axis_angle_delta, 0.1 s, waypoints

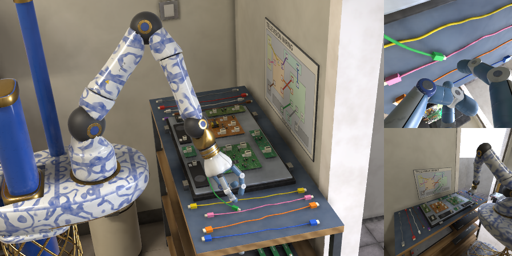R 468 -156 55, 35 -33 -88, 63 -61 48, 34, tips 0 28 102, 20 11 146, -20 12 146. Base. Camera 123 -1456 1053, 15 86 -49, 98 -21 -6

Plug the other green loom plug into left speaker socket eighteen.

position: -0.2 0.2 -0.9; rotation: -0.49 0.01 0.87 0.4; gripper: 3.4; thumb: 0.0 0.0 -0.2; index: 0.0 0.0 0.0; middle: -0.1 0.0 0.0
base: 0.0 0.0 0.0
